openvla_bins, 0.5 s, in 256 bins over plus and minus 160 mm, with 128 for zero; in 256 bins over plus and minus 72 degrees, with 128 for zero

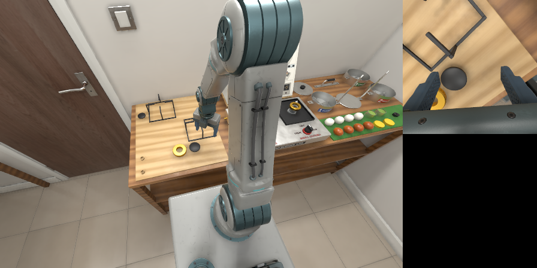R 23 -15 761, 1 58 81, 90 34 -25, 82. Base. Head -14 54. Camera 728, 0 -58 -81

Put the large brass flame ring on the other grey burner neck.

43 166 130 128 129 130 189 128 128 128 128 128
